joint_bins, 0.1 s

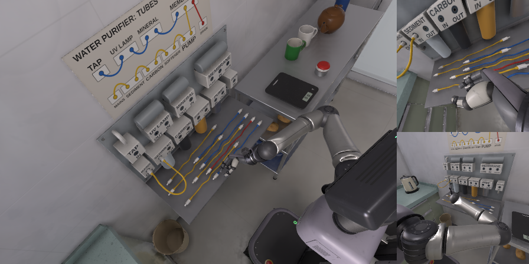R joints 71 56 104 134 49 50 -37, 442 40 918, 9 93 -36, 83 -27 -49, 12, tips 13 22 104, 13 57 105, 6 37 62, -8 34 56. Torso joints 673. Base. Camera 211 270 1786, 43 -31 -85, -75 -65 -15

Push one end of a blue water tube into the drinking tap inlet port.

130 130 124 128 127 124 113 38 128 128 128 128 128 128 128 128 128 128 128 128 128 128 128 128
